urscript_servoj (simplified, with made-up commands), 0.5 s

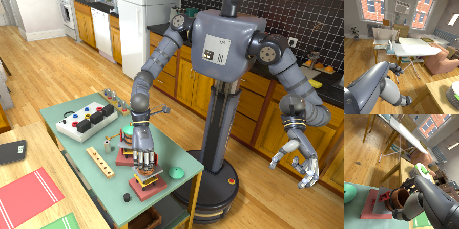R joints 45 10 -46 78 41 -66 -13, 607 19 901, 8 -3 -100, 59 81 2, 63, tips 15 8 124, 21 85 126, 4 85 125, -13 80 122, -28 82 109. L joints -7 49 16 128 15 -81 107, 499 461 1056, 71 -15 -68, -21 -98 0, 69, tips 15 -5 125, 23 -89 125, 6 -89 126, -10 -40 66, -21 -39 60. Torso joints 753. Base. Camera 1061 444 1547, -67 -47 -57, -60 80 6
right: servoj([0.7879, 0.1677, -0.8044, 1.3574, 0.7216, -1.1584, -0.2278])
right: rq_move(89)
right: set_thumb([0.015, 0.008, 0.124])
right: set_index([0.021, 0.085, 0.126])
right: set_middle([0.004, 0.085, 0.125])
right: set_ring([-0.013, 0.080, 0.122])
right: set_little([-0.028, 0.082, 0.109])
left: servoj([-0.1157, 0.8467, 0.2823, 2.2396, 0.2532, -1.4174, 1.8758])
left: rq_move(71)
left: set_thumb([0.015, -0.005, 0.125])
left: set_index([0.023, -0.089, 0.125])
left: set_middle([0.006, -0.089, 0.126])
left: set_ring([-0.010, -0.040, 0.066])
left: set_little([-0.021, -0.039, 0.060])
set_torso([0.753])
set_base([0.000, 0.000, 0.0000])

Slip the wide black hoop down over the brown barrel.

right: servoj([0.7717, 0.1575, -0.7859, 1.2813, 0.7815, -1.1148, -0.2807])
right: rq_move(128)
right: set_thumb([0.015, 0.016, 0.124])
right: set_index([0.021, 0.081, 0.126])
right: set_middle([0.004, 0.084, 0.125])
right: set_little([-0.028, 0.083, 0.109])
left: rq_move(70)
set_base([0.000, 0.000, 0.0004])
